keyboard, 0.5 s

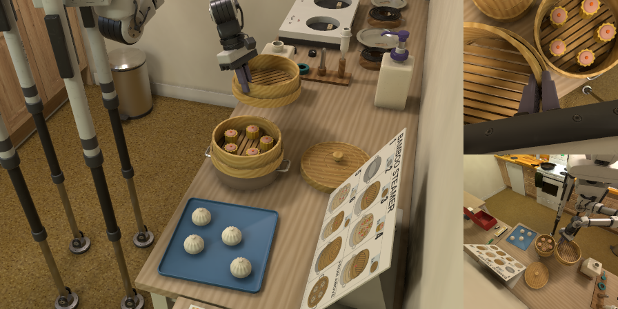R 24 764 1221, 28 93 -25, -66 0 -75, 6. Base. Camera 972, -2 64 77, 100 3 0

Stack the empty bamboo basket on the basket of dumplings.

> d9 r10 s61 q20 x5
